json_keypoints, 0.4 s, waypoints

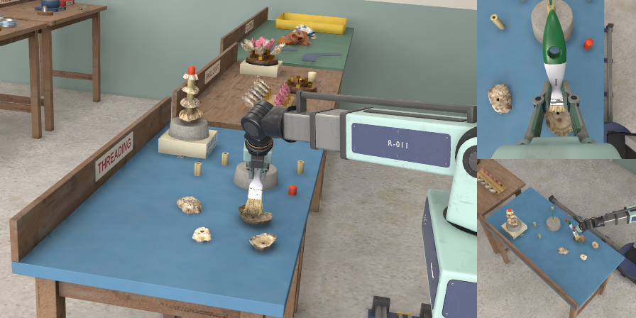R 544 -473 109, 7 -59 -81, -99 -12 0, 19. Base. Camera 300 1162 730, 17 -93 -33, -98 -20 7
{"arm": {"points": [535.1, -402.6, 205.4, 563.2, -470.8, 108.8, 524.8, -475.5, 108.7]}, "base": [0.0, 0.0, 0.000]}

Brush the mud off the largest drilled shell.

{"arm": {"points": [534.8, -401.8, 203.8, 553.6, -470.9, 107.1, 533.7, -473.4, 107.0]}}
